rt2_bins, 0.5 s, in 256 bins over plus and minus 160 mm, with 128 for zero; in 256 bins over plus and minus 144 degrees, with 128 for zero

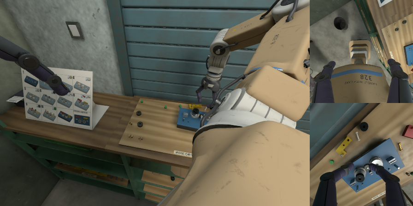R 153 -641 111, 0 1 -100, -95 31 0, 36, tips 0 -27 146, 0 26 147. L 280 -47 437, 0 0 -100, 0 -100 0, 126, tips 0 75 146, 0 -74 147. Base. Head -54 40. Camera 67 -74 544, 44 -62 -65, -81 -58 0

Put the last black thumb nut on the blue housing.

0 114 93 113 128 128 88 181 128 128 128 128 128 128 128 128 128 128 128 128 0 128 128 128 128 128 128 128 128 128 128 128
